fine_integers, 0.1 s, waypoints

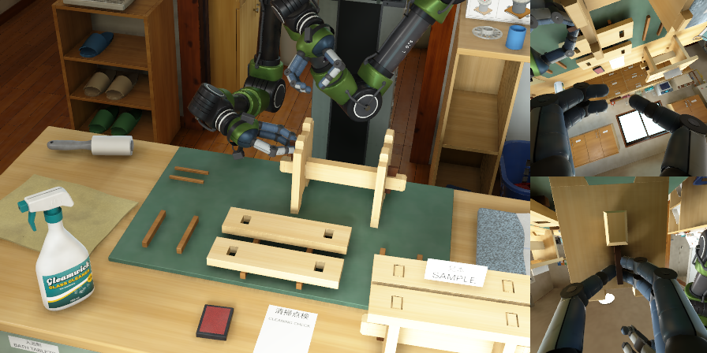R 493 -74 149, -7 97 -24, -100 -8 -2, 2, tips 0 -9 145, 12 10 146, -12 9 146. L 491 -31 303, 76 14 -64, 16 91 38, 25, tips 0 22 129, 12 -20 130, -12 -21 130. Base. Camera 1877 193 1058, -79 -19 -58, -24 97 2
49300,-7357,14851,-14571,13328,11174,164,0,-928,14470,1152,992,14597,-1151,899,14615,49060,-3058,30315,3882,22567,3684,2518,0,2167,12918,1151,-2044,13019,-1152,-2078,13048,0,0,0

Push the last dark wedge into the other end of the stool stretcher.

49333,-7274,13611,-14564,13253,11144,0,0,1391,13256,1152,-1086,13508,-1152,-1459,13345,49058,-3059,30316,3881,22572,3678,2496,0,2158,12908,1152,-2000,13011,-1152,-2107,13061,-5,-28,-3
